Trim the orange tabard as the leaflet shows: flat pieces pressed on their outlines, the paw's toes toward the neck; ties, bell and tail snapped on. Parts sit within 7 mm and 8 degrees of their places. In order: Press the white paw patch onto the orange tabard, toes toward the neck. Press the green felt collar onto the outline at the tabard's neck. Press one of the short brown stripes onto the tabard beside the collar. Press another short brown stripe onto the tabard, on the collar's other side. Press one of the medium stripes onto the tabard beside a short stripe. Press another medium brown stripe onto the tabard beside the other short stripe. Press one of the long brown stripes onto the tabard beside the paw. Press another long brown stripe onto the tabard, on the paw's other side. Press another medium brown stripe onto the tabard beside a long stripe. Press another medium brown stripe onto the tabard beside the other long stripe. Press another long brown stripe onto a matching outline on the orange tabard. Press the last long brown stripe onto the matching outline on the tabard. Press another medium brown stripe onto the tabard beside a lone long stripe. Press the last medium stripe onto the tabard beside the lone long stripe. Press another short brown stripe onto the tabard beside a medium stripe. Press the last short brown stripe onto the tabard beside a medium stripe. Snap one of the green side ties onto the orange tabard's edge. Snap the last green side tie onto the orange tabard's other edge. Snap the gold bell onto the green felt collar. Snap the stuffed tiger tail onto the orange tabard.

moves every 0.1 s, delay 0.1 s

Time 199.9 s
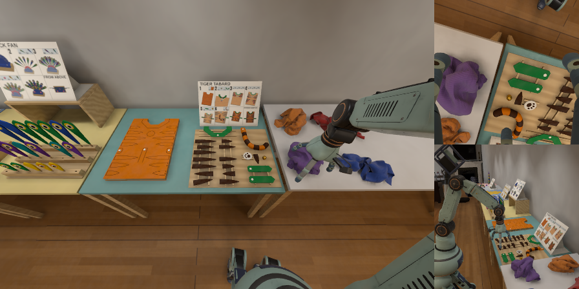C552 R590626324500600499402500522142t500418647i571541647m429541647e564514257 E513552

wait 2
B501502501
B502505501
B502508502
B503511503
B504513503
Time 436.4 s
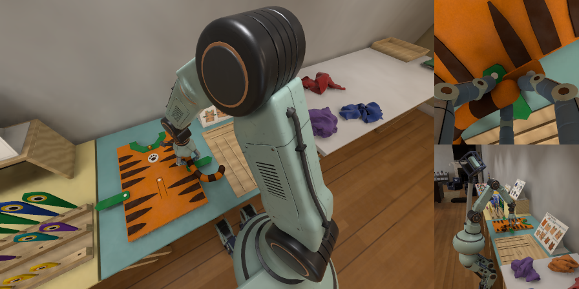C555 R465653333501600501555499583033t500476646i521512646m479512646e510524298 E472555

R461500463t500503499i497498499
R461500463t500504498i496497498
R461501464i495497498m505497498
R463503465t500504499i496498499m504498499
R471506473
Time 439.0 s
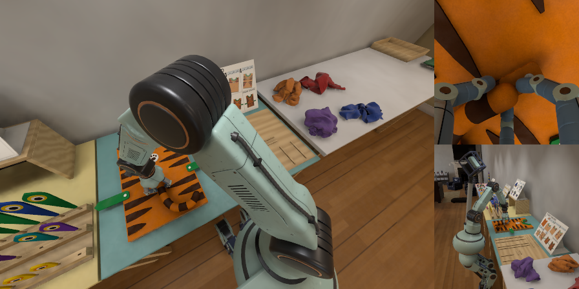C555 R436664307499600501555499583032t500475646i519511643m478513646e489534290 E472555

R501511498
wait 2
R502506498
R502502498
R501499498
R501497498
R501497499
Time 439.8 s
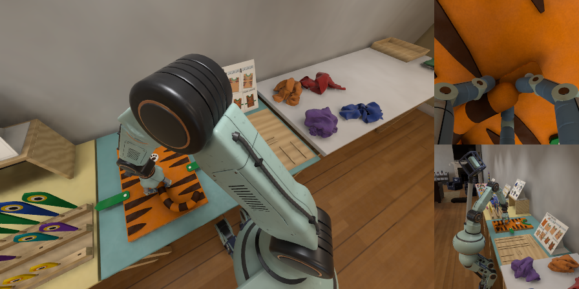C555 R436663307500600501555499583032t500475646i519511644m479514646e490533290 E472555

R501498499i496498499m505494498
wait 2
R501501499
R501503499t500503499m503496498
Rt500501500i499499500m501499500
Rt500499500i501501500m499501500
Rt500497500i503502501m497502500
Rt500495500i505503501m495502500
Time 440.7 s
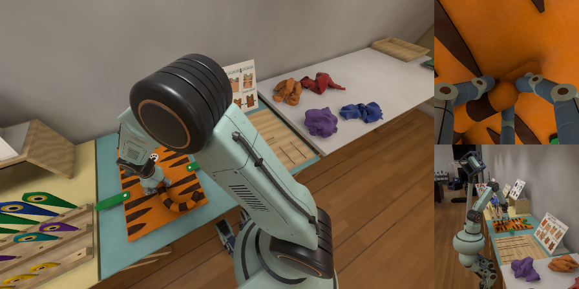C555 R436663307500600501555500583033t500474646i519511645m479515647e490534290 E472555

Rt500493500i509505502m493502500
Rt500496500i510506502m495501500
Ri511507503
Ri511507503
Ri511506503
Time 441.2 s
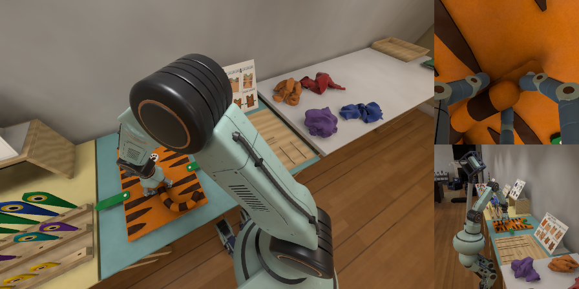C555 R436663307500600501555500583046t500467646i524514645m472517647e490534290 E472555

Ri511506503
hold
Ri510506503
R500501500
R500492500i509505503
R500480501t500493500i514508502m494503500
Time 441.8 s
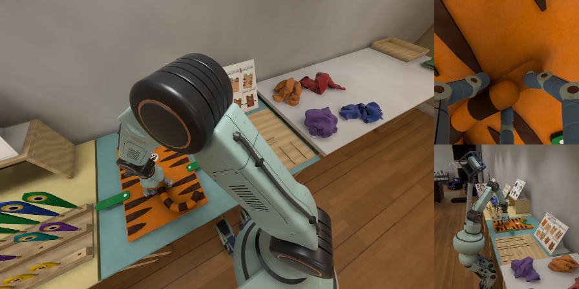C555 R436663307500600501555500583050t500467646i530517646m472517647e490533290 E472555

R502464502t500481500i514508499m483509500
R506453503t500482500i509505498m484509500
R515450507
R524455512
R534469517
